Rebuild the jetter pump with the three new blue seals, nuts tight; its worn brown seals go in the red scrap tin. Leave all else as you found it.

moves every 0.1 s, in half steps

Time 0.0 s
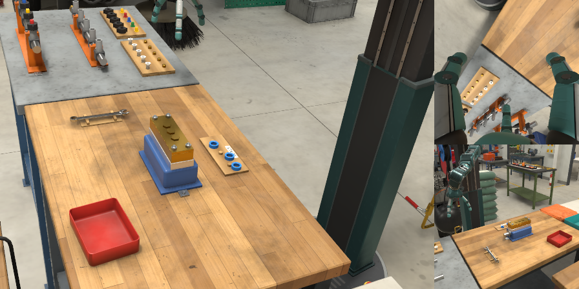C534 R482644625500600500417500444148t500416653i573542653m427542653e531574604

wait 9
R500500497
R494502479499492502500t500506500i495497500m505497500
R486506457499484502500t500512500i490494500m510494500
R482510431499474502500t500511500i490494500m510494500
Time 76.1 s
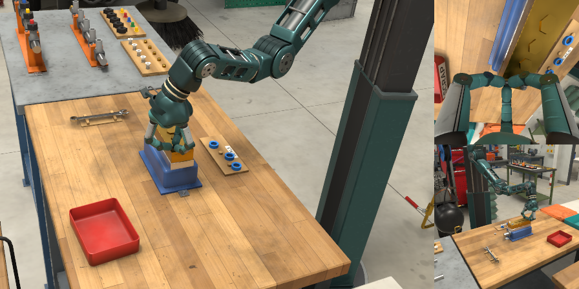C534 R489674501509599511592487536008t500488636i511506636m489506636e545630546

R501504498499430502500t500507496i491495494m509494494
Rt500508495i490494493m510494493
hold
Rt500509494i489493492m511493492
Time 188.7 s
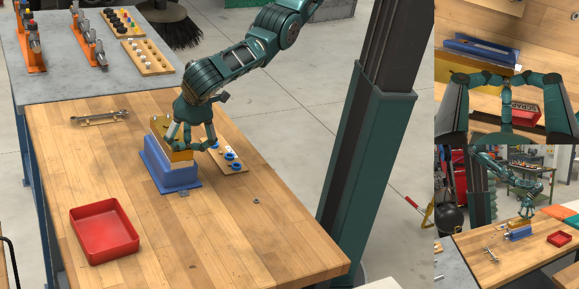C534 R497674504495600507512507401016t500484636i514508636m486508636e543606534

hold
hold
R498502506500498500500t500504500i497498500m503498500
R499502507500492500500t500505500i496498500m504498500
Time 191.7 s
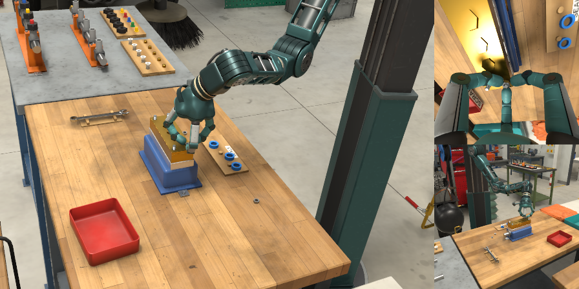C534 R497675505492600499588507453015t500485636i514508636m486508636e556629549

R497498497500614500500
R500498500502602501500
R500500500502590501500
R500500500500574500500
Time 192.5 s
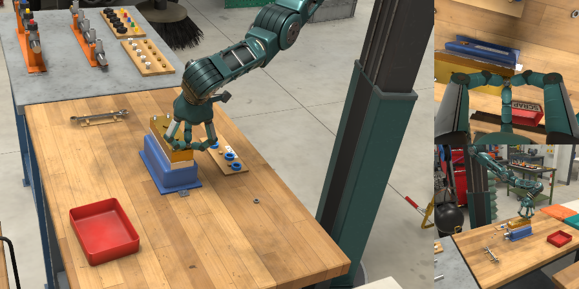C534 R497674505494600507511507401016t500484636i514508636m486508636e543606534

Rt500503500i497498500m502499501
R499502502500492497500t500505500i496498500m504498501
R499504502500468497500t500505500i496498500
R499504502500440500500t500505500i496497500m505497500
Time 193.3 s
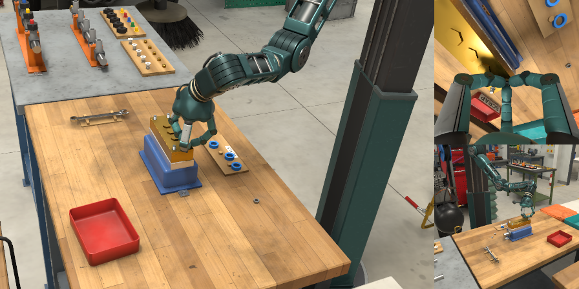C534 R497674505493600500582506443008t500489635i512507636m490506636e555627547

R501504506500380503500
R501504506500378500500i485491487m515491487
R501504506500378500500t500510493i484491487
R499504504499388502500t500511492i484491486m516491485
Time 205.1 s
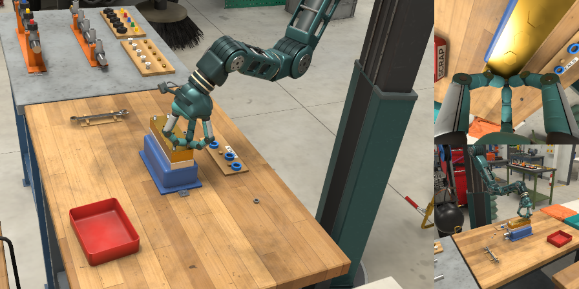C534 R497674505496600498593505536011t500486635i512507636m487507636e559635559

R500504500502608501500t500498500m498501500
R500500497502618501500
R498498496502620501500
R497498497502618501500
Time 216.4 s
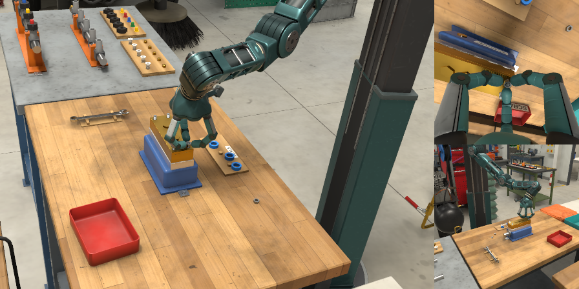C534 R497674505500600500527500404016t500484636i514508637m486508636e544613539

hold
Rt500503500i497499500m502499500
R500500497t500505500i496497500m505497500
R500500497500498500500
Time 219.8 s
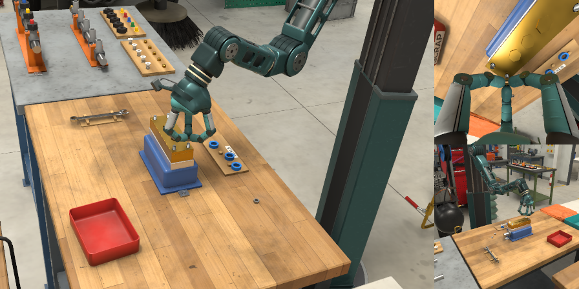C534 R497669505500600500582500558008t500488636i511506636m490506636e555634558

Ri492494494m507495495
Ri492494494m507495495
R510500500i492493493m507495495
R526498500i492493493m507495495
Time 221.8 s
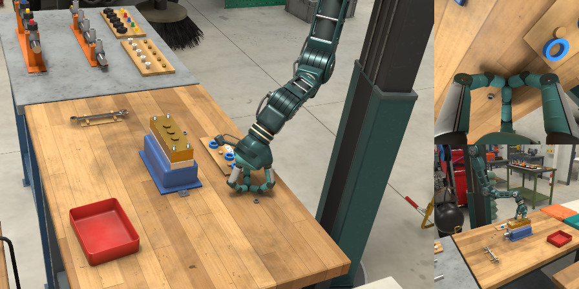C534 R536703504500600500582500558008t500488636i511506636m490506636e580645573

Ri492492492m507494494
Rt500504498i496496497m504497498
Rt500500501i499500500m501500500
Rt500499500i501500500m499500500
Rt500498500i502501500m498501500
Rt500497500i503501500m497502500
Rt500496500i503502500m497502500
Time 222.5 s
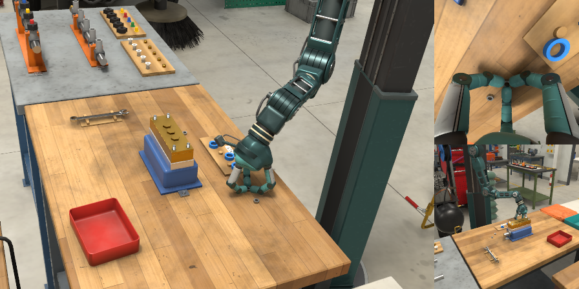C534 R536704504500600500582500557012t500486636i513507636m488507636e580645573

hold
Rt500498500
Rm499501501
hold
Rt500500501
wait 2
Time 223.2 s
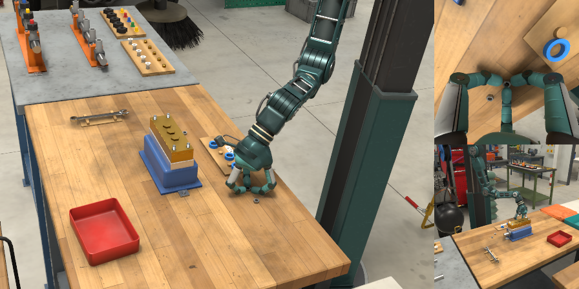C534 R536704504500600500582500558017t500483637i515508636m485508636e580645573

R500494500
R500482500e500482500
R500472500e500468500
R500470500e500464500
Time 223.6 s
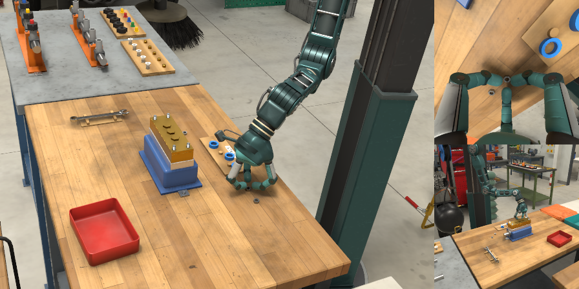C534 R536699504500600500582500558017t500483637i515508636m485508636e580642573

R502480501e500478500
R500492500
hold
hold
hold
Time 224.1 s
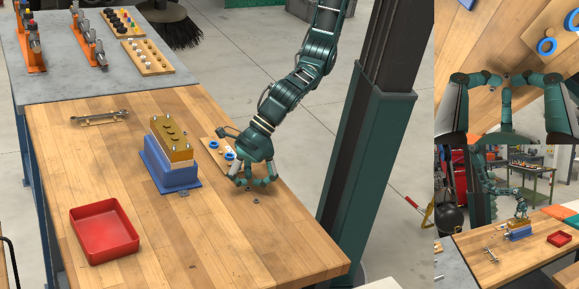C534 R536698504500600500582500558017t500483637i515508636m485508636e580639573

hold
R495482503500502500500
R486464507
R471450513500504500500
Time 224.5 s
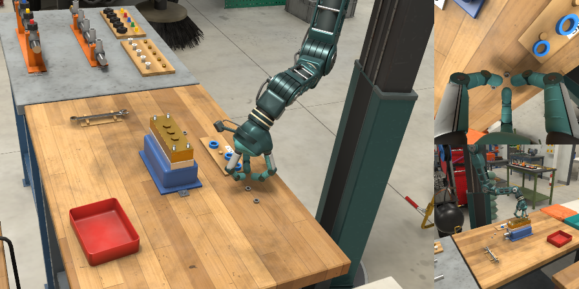C534 R534693505500600500582500557017t500483637i515508636m485508636e580639573

R453440519500506500500
R438438524500508500500
R432442529500510500500
R426446533500510500500
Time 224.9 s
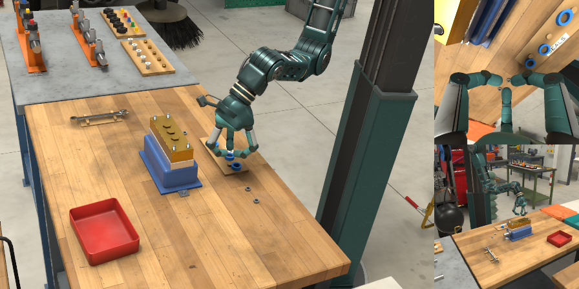C534 R521679510500600499586500551017t500483637i515508636m485508636e575638571

R424450533500510500500
R421454533501510498500
R421458533502510501500
R422466532502510501500
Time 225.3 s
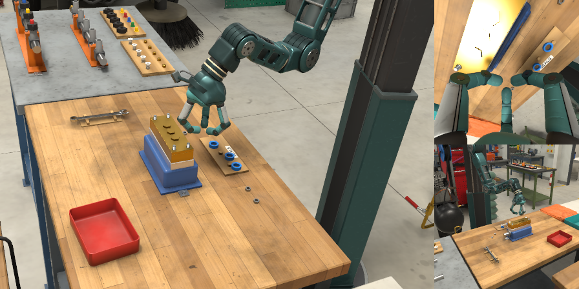C534 R503670518500600500590500544017t500483637i515508636m485508636e566635568

R429474530500510500500
R444488524500508500500
R463502516502506501500
R482506509
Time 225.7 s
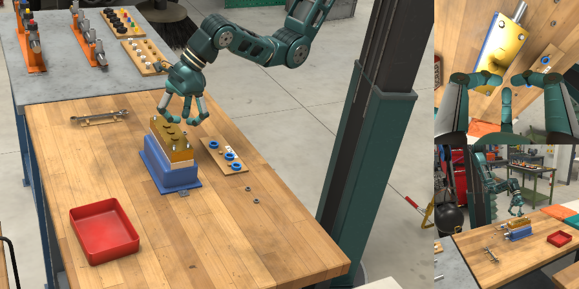C534 R493668522501600500592499539017t500483637i515508636m485508636e558632567

hold
hold
hold
Rt500499500i501500501
Rt500492507i507504507m493504507
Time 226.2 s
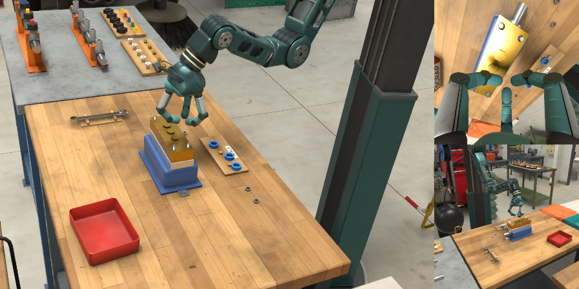C534 R493668522500600500592500539017t500483637i515508636m485508636e558632567

Rt500472516i525514517m475514517
Rt500452517i541524517m458524517
Rt500447508i548528508m452528508
Rt500462500i535520500m465520500
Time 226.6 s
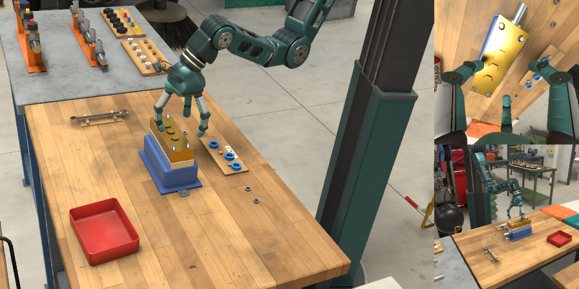C534 R493668522500600500592500539110t500436656i554531656m446531656e558632567

Rt500480497i519511497m481511497
hold
hold
Rt500506500i496498499m503498499
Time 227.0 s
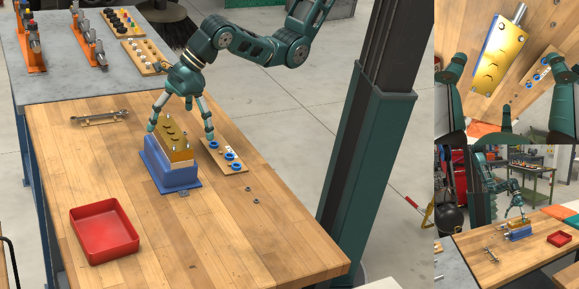C534 R493668522500600500592500539148t500416653i573542653m427542653e558632567

Rt500511500i487492503m513493503
Ri473485506m527485506
Ri473485504m527485504
Ri473485501m527485501
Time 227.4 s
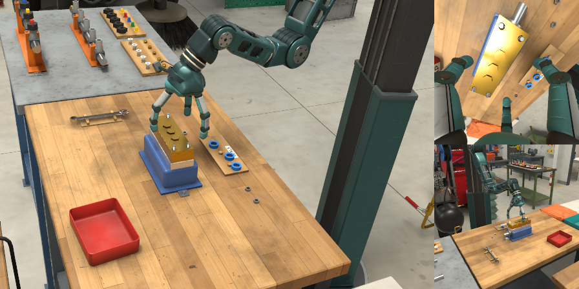C534 R493668522500600500592500539109t500427653i550529658m450529658e558632567

Ri474485497m526485497
Ri475486495m525486495
Ri481489496m519489496
hold
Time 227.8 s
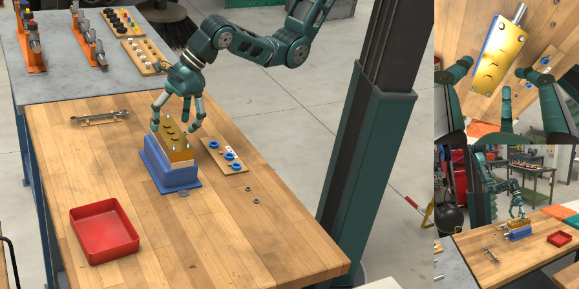C534 R493668522500600500592500539063t500427653i520512654m479512654e558632567

hold
Rm502499499
hold
hold
R500506500
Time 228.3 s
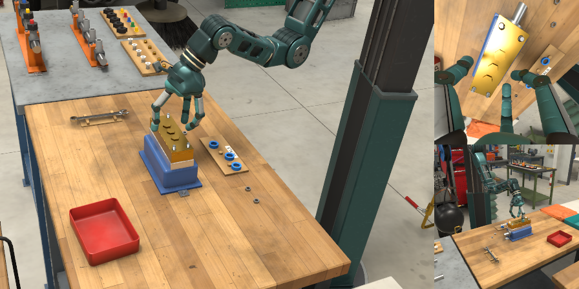C534 R493668522500600500592500539056t500427653i515509653m484509652e558632567

R500514500
R500522500
R500528500
R501532498
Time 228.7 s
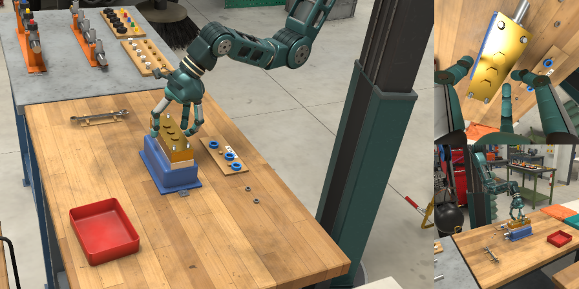C534 R493674522500600500592500539056t500427653i515509653m484509652e559632568

R501532498
R500526500
R500518500
hold
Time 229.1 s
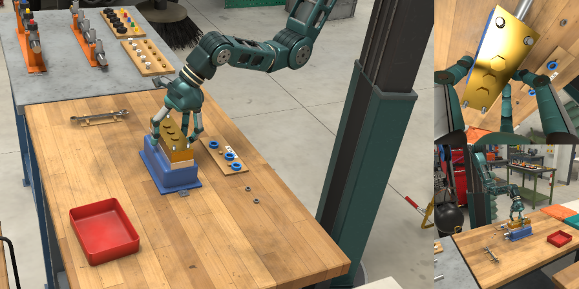C534 R493679522500600500592500539056t500427653i515509653m484509652e560633569

R502502501
hold
R500500500
Rt500510500i507504500m494504500
Rt500518500
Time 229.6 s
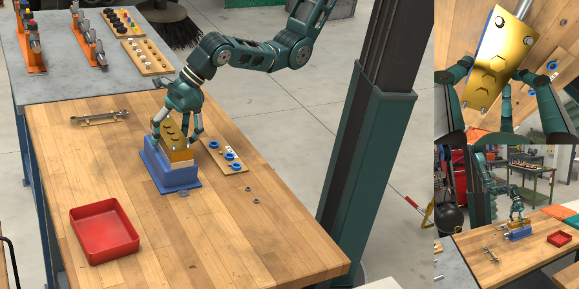C534 R493679522500600500592500539056t500429653i517510653m483510652e560633569

Rt500520499
Rt500509500i492496497m506496498
Rt500521499i475486487m523487488
Rt500536494i462478472m537479473
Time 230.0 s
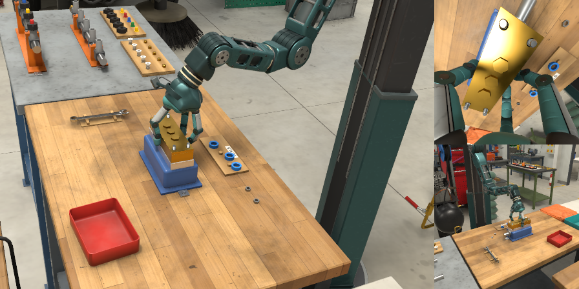C534 R492679522500600500592500539044t500440652i513507650m486508650e560633568

Rt500549487i461478462m539478462
Rt500552486i468481469m531482470
Rt500551488i472483472m527483474
Ri472482472m527483474
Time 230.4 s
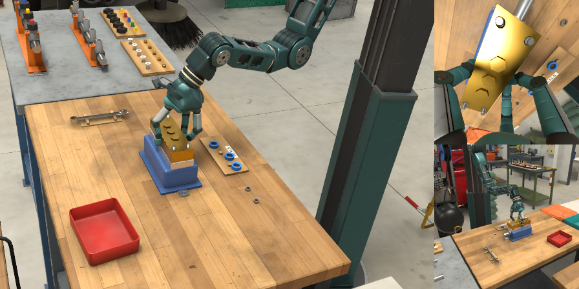C534 R493679522501600501592499539034t500437652i506503647m494503646e560633569

R500498500499502502500i472482472m527482474
Ri473481472m526482474
Ri473481472m526482474
Ri473481472m526481474
R500494500i474480472m525481474
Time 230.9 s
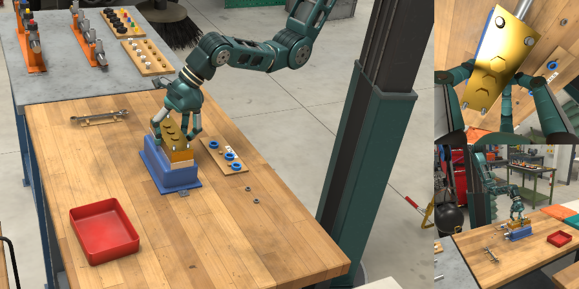C534 R493679522501600500592499539034t500437652i506503647m494503646e560633568

R500488500i474480472m525480474
R502480501i474479472m525480474
R502472501i475479472m524480474
R502464501i469482466m530482467
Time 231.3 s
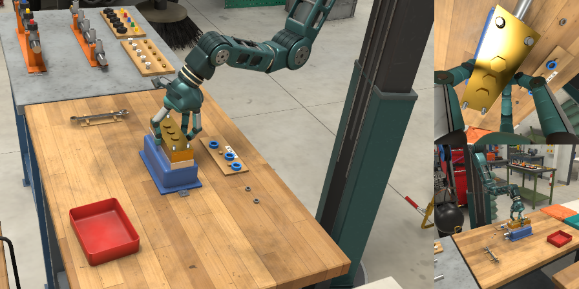C534 R493678522502600501592497539034t500437652i506503647m494503647e560633568

R500456500
R500458500
R500464500
R502464501
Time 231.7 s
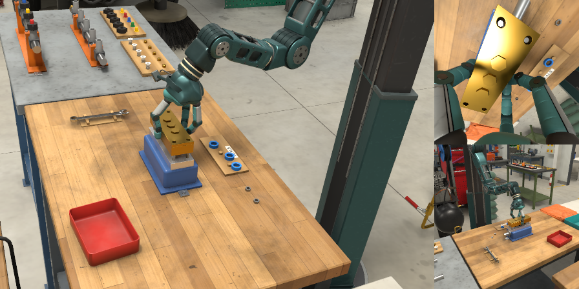C534 R493674522502600501592498539034t500437652i505503647m494503647e559632568

hold
hold
hold
R502482501502500504500
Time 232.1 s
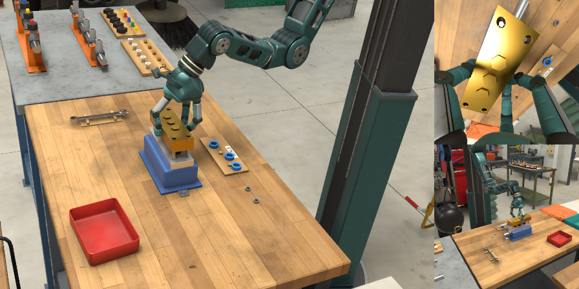C534 R493672522502600501592498539034t500437652i505503647m494503647e558632567

R503476500506500502500
R503468497506500502500
R504464498505500504500
R503460500
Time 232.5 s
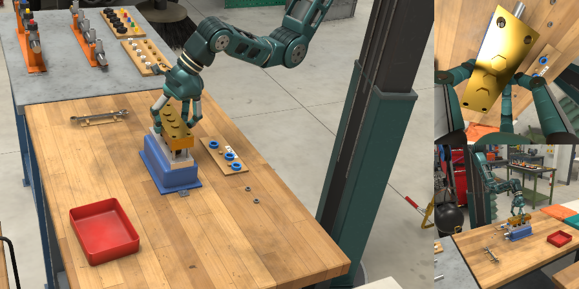C534 R492668522503600506592495539034t500437652i505503647m494503647e556630565

R503458503
R503462503
R502470501
R502478501
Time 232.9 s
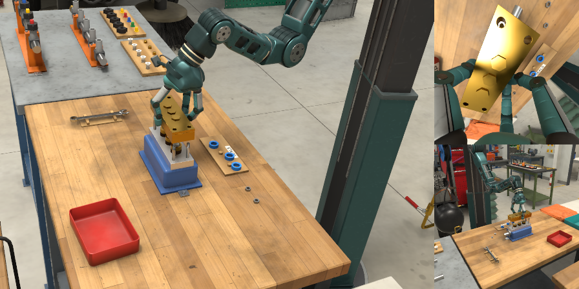C534 R493663522503600506592495539034t500437652i505503647m494503647e555629564

hold
hold
hold
hold
R505486504498500506500
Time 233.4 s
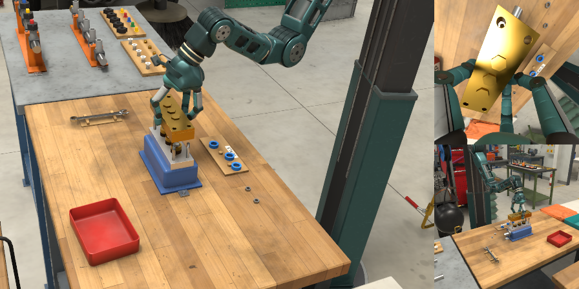C534 R492663522503600506592495539034t500437652i505503647m494503647e555629564

R505484504
hold
R504484501
hold
hold
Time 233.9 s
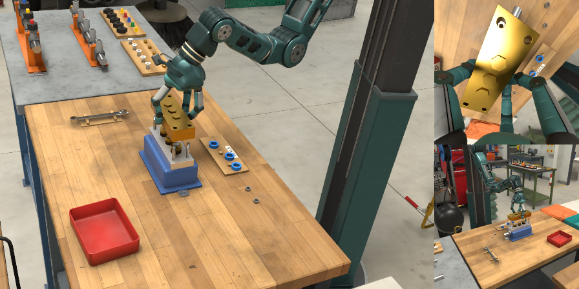C534 R493663522502600506592496539034t500437652i505503647m494503647e556630564

R512472489
R523460475498500506500
R535458454
R547466443
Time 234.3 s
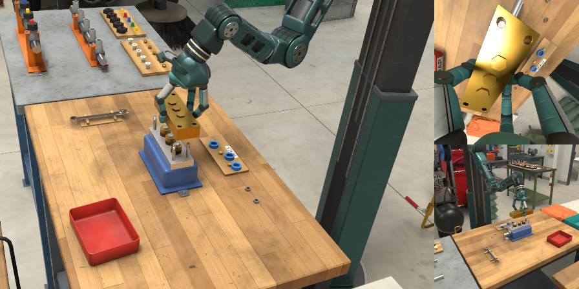C534 R497659516501600506592496538034t500437652i505503647m494503647e556629561

R552472434
R552480434
R552488434
R552496437497498503500
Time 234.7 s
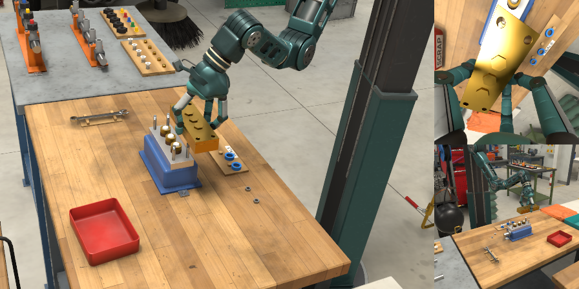C534 R508657501501600506592496539034t500437652i505503647m494503647e560627553

R549502437
R550510440
R547518440
R544526443
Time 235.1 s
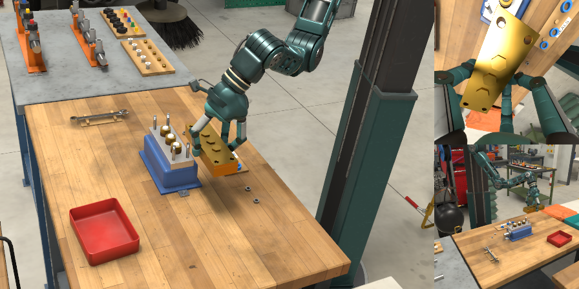C534 R518663487501600506592496539034t500437652i505503647m494503647e564624546

R542534449
R537542455
R531550463
R526556472
